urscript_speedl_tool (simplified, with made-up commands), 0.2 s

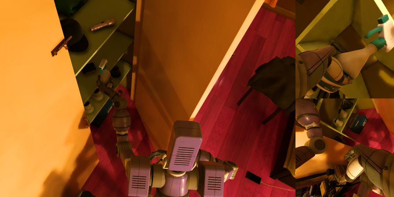R 179 1655 449, -79 17 -58, -40 57 72, 66, tips 15 8 125, 21 88 126, 4 91 125, -12 92 122. L -154 1452 946, -4 8 100, 100 0 4, 57, tips 14 -9 125, 20 -86 128, 2 -76 126, -13 -80 122. Camera 2366, 8 87 48, 100 -9 0

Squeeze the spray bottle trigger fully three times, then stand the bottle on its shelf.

right: speedl(in_tool([0.000, 0.000, 0.000, 0.00, 0.00, 0.00]), a=5)
right: rq_move(57)
right: set_thumb([0.000, -0.026, -0.003])
right: set_index([0.000, 0.012, -0.005])
right: set_middle([0.000, 0.007, 0.000])
right: set_ring([0.000, 0.000, 0.000])
left: speedl(in_tool([-0.119, 0.067, -0.171, 0.20, 0.00, -0.02]), a=5)
left: rq_move(143)
left: set_thumb([0.000, 0.000, 0.000])
left: set_index([0.000, 0.000, 0.000])
left: set_middle([0.000, 0.000, 0.000])
left: set_ring([0.000, 0.000, 0.000])
